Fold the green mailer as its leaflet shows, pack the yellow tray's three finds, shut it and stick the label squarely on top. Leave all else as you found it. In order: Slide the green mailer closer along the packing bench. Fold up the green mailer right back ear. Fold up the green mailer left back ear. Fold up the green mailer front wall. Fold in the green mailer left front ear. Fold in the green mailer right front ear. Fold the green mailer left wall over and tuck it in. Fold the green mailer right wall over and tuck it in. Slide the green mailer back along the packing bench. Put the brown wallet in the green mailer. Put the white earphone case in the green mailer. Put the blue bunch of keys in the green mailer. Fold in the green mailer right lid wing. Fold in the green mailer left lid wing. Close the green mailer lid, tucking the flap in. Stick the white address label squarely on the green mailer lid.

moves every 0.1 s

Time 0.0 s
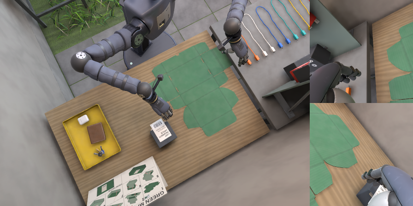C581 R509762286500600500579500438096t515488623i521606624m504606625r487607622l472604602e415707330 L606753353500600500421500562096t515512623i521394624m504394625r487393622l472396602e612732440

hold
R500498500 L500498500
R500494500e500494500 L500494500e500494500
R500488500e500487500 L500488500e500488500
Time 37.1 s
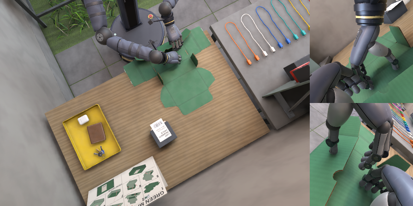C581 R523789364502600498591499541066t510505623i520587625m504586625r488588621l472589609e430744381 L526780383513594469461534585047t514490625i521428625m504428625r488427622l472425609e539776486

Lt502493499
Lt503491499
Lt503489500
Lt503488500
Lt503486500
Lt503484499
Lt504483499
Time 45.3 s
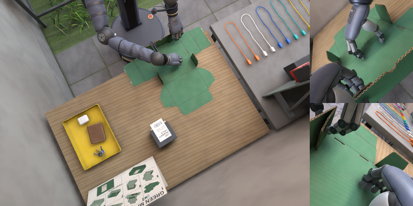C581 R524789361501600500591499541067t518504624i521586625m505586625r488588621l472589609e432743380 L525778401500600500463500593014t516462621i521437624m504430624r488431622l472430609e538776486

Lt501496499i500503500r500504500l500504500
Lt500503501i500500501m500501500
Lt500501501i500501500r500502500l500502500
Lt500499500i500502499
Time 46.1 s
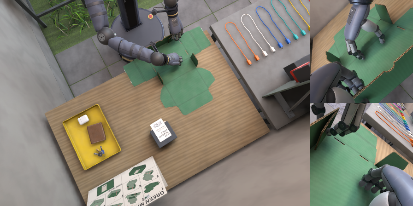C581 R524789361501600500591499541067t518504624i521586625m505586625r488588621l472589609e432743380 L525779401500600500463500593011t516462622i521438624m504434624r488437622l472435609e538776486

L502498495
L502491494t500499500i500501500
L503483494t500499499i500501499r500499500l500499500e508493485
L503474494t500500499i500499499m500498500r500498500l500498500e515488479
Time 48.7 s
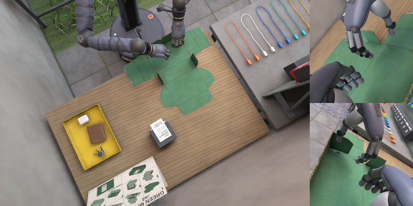C581 R504767365504600500597496522064t515507624i521586625m504587625r488588621l472589609e406740376 L527767389500600500498500600062t515492624i521414625m504415625r488414622l473413610e551766473

R446495513501517499500 L500500472499532501500
R446496514501516499500 L501500472498532501500
R446497514501515500500 L500501472498532501500
R447498515501515501500 L500501472499532500500
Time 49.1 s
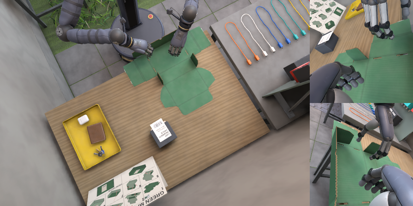C581 R478765371505600500600495495064t515507624i521586625m504587625r488588621l472589609e379738383 L527767375499600499549501587065t515493624i521414626m504413625r488413622l472411609e556759465

R448500517501514502500 L500502472499532500500
R450504519500513502500 L501511474499530501500
R453509519500512502500 L500526477499526501500
R461519517500511501500 L500539483499519500500
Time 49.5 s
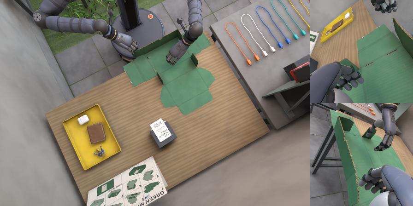C581 R457767379503600499597497476064t515507624i521586625m504587625r488588621l472589609e356725395 L527775365497600500580502560065t515493624i521414626m504413625r488413622l472411609e554750453

R471532512500510498500 L500547492
R483544508499509495500 L501546499
R493552503498508493500 L501538501
R499543501498505494500 L500524500
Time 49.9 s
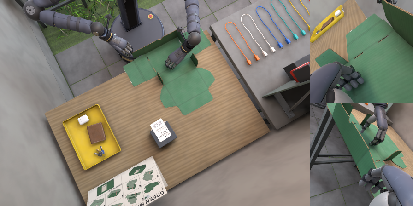C581 R451786382511599497593489464064t515507624i521586625m504587625r488588621l472589609e347719403 L527789363498600499582502557067t516495624i521414626m504413625r488413622l472411609e551753452

R500522500 L500518501
hold
R502502497500500500500 Lt500496501
R502501498 Lt499495501i500499500
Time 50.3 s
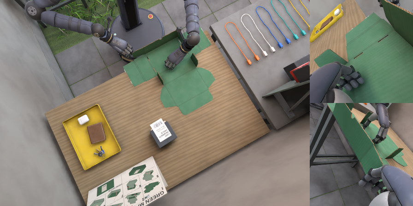C581 R451789382513599496592487464064t515507624i521586625m504587625r488588621l472589609e347722404 L526789363499600499582501557068t516496624i521414625m504414625r488413622l472411609e550752452

hold
Lt499494501m500499501
Lt499493501m500498501
Li500498500
R502499498 Lt499492501
hold
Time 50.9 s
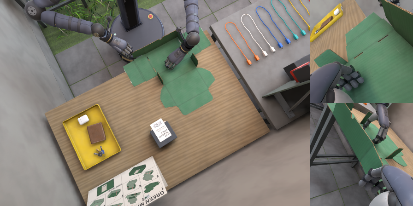C581 R451788382513599496592487464064t515507624i521586625m504587625r488588621l472589609e347722404 L526789363500600499582501557068t515496624i521413625m504414625r488413622l472411609e550752452

Lt499494500i500502500m500500501
Lt500491500i500505500m500501500
Lt500487500i500507500m500503500
R502502495500500499500t500498500i500502500m500501500r500501500l500501500 Lt500488500i500505500m500502500
R510505480498499494500 Lt500490500i500503500m500501500
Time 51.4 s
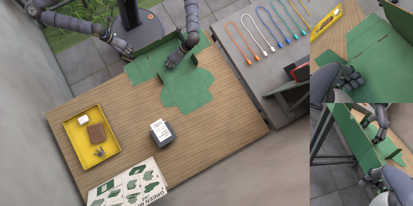C581 R452788381514599495592485464066t515506624i521587625m504587625r488588621l472589609e347722404 L526789363500600499582501557066t516496624i521415625m504414625r488413622l472411609e550752452

R519508465497500490500t500497500i500503500m500503500r500503500l500503499 Lt500492500i500501500
R523504463501506491500m500503500 Lt500494500
R524496470506513494500t500497500i500503500m500504500r500503500l500503499 Li500500501m500500501
R528492480507516495500i500502500l500502499 Lt499494500i500499500m500499500
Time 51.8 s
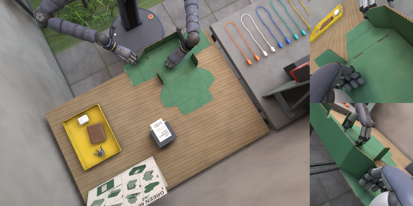C581 R461788368525597496585476453072t515503624i521591625m504590625r488591621l472592608e352731402 L526789363499600498582502557067t516496624i521415626m504414625r488413622l472411609e550752452

R532492488506517497500m499503500e525538499 Lt499495501
R535492498504517499500m500503500e533544501
R537490505501517502500t500501500i500499500m500501500r500497500l500499500 Lt500496501i500499500
R536490513500518504500t500506500i500498500m500498500
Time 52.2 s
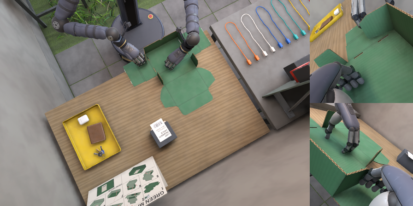C581 R476784369524597494570478433073t515503624i521589625m504593625r488590621l473588609e366750403 L526789363500600499582501557067t516496624i521415625m504414625r488413622l472411609e550752452

R534487517501517506500t500511500i500495500m500496500r500495500l500499500 Lt500496500
R529487518503513509500t501517500i500492500m500494500
R523487517504507512500t501516499i500491500m500493500r500495500l499499499
R518491516504503512500t501515498i500490499m500491499l499500499
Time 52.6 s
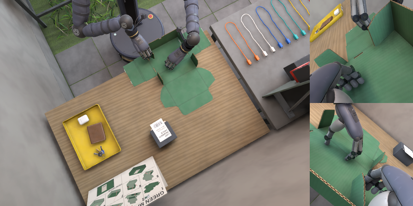C581 R486778377510599495560490421048t516519624i520580625m504585625r488585621l474583611e388763401 L526789363499600499582501557067t516496624i521415625m504414625r488413622l472411609e550752452

R514496512503500511500t500496500i501498500m500497500r500496500l499503499
R510499508504499508500t500497500i501500500r500493500l499500498
R507500506504499505500t500501500i500499500m500501500r500493500l499496498
R505502504503500502500t500510499i500495500m500499500 Lt499497501
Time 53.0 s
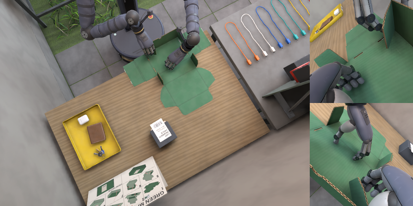C581 R489777381501600499561499421044t516521624i521578625m504583625r488577622l473579609e400764398 L526789363499600499582501557067t516496624i521415625m504413625r488413622l472411609e550752452

R505503503t500510499i500495500m500498500
R505503501t501512497i500493499m500497499
R504502500t501512497i500493499m500497500
R504501499t501513497i500490498m500493499r500498500l500499500
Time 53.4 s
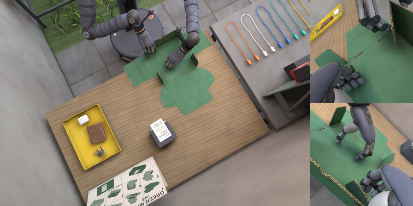C581 R490778382501600500561500421027t516533622i521570625m504579625r488576622l473578609e402765399 L526789363500600499582501557067t516496624i521415625m504414625r488413622l472411609e550752452

R504501498i500491499r500495500l500495500
R504502497t500502501i500496500m500496500r500494500l500494500
R504502496t500496502m500498501r500494500l500494500
R505503495t500497501r500495500l500495500
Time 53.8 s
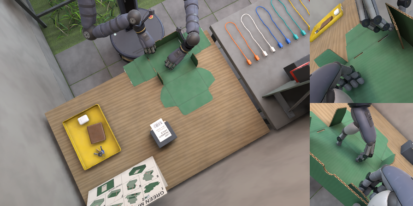C581 R491778382501600500561499421021t516534623i521565624m504574625r488569622l473571609e403765399 L526789363500600499582501557067t516496624i521415625m504414625r488413622l472411609e550752452

R507504494t500501500i500499500m500498500r500496500l500496500
Rm500498500
R503503497t500504499
Rm500498500r500499500l500499500
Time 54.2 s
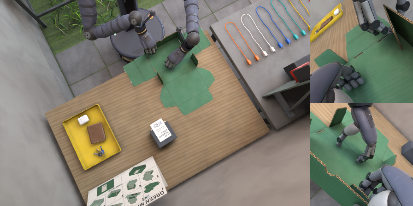C581 R492779381501600500561499421020t515534623i521565624m504572625r488566621l472568609e404765399 L526789363500600499582501557067t516496624i521415625m504414625r488413622l472411609e550752452

Rt501504499r500499500
Ri500498500l500499500
Rr500499500
Rl500499500
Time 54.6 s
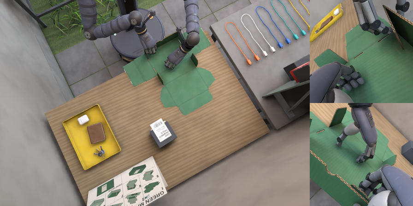C581 R492779381501600500561499421018t515534623i521564625m504570625r488565621l472567609e404765399 L526789363500600499582501557067t516496624i521415625m504414625r488413622l472411609e550752452

Rm500499500r500499500
R502500497t501504500i500498500l500499500
R503498496t501503500i500499500
R504491495t500502500r500499500l500499500
R504483494t500501500l500499500
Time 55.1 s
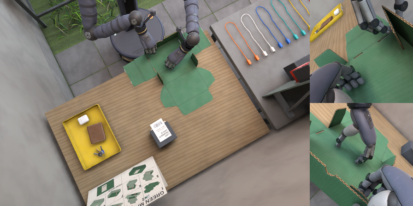C581 R493777380501600500561500421018t516534624i521564625m504569625r488564621l472566609e405764398 L526789363500600499582501557067t516496624i521415625m504414625r488413622l472411609e550752452

R504474494
R504471494t500501499i500501500m500501500r500502500l500502500
R503480496t500501499i500503500m500503500r500503500l500503500
Rt500494500i500504500m500501500r500505500l500505500
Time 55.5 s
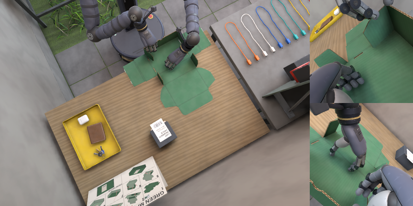C581 R494766379501600500561499421019t516533623i521565625m504571625r488565621l472567609e410762394 L526789363500600499582501557067t516496624i521415625m504414625r488413622l472411609e550752452

Rt499493501m500498501
Rt500494501
Rm500498500
Ri500501501
